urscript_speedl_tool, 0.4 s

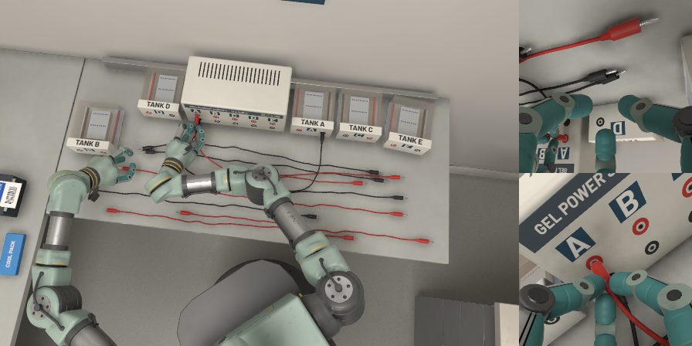R -206 1167 446, 28 38 88, 32 83 -45, 7, tips 0 -9 146, 11 6 147, -11 6 147. L -403 1157 339, 35 77 54, -94 32 14, 26, tips 0 21 147, 18 -10 147, -18 -10 146. Base. Camera 1242, 0 97 25, 100 0 0

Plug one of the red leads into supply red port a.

speedl(in_tool([0.004, -0.007, 0.018, 0.00, 0.00, 0.00]), a=5) # right
rq_move(255) # right
set_thumb([0.000, 0.018, -0.010]) # right
set_index([-0.025, -0.014, -0.014]) # right
set_middle([0.025, -0.014, -0.015]) # right
speedl(in_tool([0.000, 0.001, -0.001, 0.00, 0.00, 0.00]), a=5) # left
rq_move(209) # left
set_thumb([0.000, 0.000, 0.000]) # left
set_index([0.000, 0.000, 0.000]) # left
set_middle([0.000, 0.000, 0.000]) # left
set_base([0.000, 0.000, 0.000])
